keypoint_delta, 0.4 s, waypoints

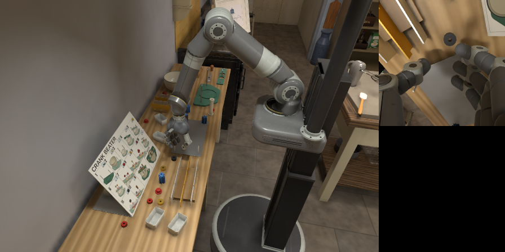R -44 931 1053, -1 100 1, -79 -1 62, 36, tips 0 -31 176, 30 29 178, 0 29 178, -30 29 178. Base. Camera 1036, 1 61 79, 100 -1 0

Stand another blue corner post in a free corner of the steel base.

R437501371507500501492501494t500500500i500500500m500500500r500500500
